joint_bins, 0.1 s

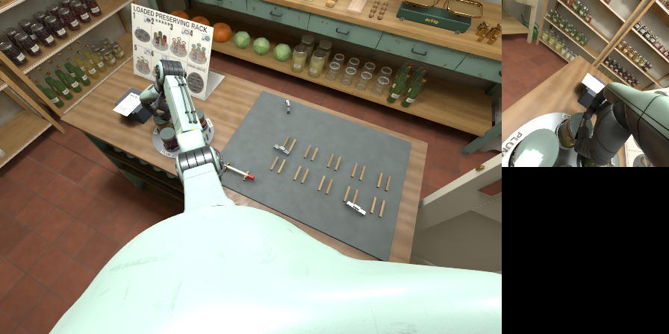R joints -4 46 55 24 -74 -43, 808 142 89, -2 -1 -100, 69 72 -2, 8, tips 23 37 129, 24 74 130, 8 54 76, -14 52 67. Torso joints 653. Head -17 60. Camera 94 -19 796, 48 -14 -87, -29 -96 0

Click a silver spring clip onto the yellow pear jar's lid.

128 128 127 128 129 128 0 128 128 128 128 128 128 128 128 128 128 128 128 128 128 128
